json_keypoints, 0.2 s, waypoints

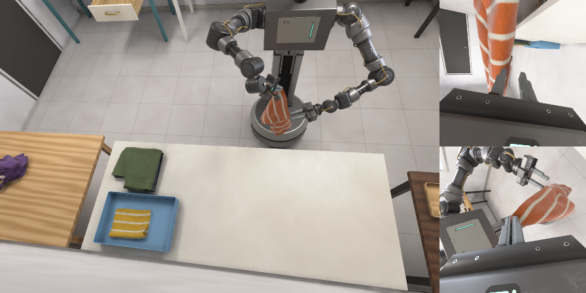R 507 -85 1238, -47 54 -70, 63 -35 -70, 2. L 509 19 982, 27 -95 -18, 96 24 13, 27. Base. Camera 1318 -165 2270, -41 -16 -90, -12 99 -12
{"right": {"points": [563.3, -149.8, 1321.8, 499.8, -80.9, 1246.0, 513.8, -88.6, 1230.6]}, "left": {"points": [477.3, 132.5, 1003.2, 531.8, 24.6, 984.6, 486.5, 13.0, 978.6]}, "base": [0.0, 0.0, 0.000]}

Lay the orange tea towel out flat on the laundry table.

{"right": {"points": [563.4, -150.0, 1321.9, 500.6, -81.4, 1245.3, 513.2, -88.3, 1231.4]}, "left": {"points": [480.1, 122.9, 1000.0, 534.6, 15.0, 981.4, 489.3, 3.4, 975.3]}}
